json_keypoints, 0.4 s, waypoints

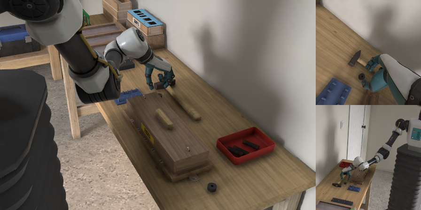R 518 -445 857, 1 0 -100, 35 -94 0, 36, tips 15 22 124, 24 72 125, 6 72 125, -10 40 66, -22 39 60. Base. Camera -588 -323 1504, 83 -9 -55, -10 -99 1
{"arm": {"points": [517.6, -445.0, 976.9, 508.7, -419.1, 856.8, 528.2, -471.4, 857.1], "thumb": [15.1, 21.5, 124.1], "index": [24.0, 72.4, 125.0], "middle": [6.1, 72.3, 125.4], "ring": [-9.9, 40.2, 65.8], "little": [-21.5, 39.3, 59.9]}, "base": [0.0, 0.0, 0.000]}

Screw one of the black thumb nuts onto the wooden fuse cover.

{"arm": {"points": [517.3, -448.2, 935.5, 507.2, -421.8, 815.6, 526.8, -474.4, 815.5], "thumb": [14.7, 21.2, 124.8], "index": [24.1, 73.0, 125.1], "middle": [6.1, 72.2, 125.4], "ring": [-9.9, 40.4, 65.5], "little": [-21.4, 39.3, 60.0]}}
